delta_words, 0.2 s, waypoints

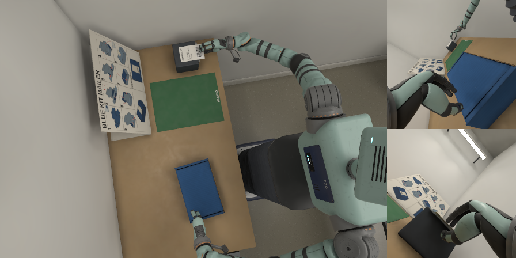R 64 1138 559, -85 50 -15, -49 -87 -8, 18, tips 13 23 105, 18 53 106, 4 53 105. L 30 1085 -198, -15 98 14, 25 17 -95, 23, tips 13 -21 104, 18 -56 105, 4 -57 105. Base. Camera 1209, 2 99 16, 100 -2 0

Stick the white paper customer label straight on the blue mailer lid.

R left 6 down 1 near 1 tipaway 0 close 9t500504500i500494500m500495500 L right 0 close 5t500497499i500503499m500502500 B500500500
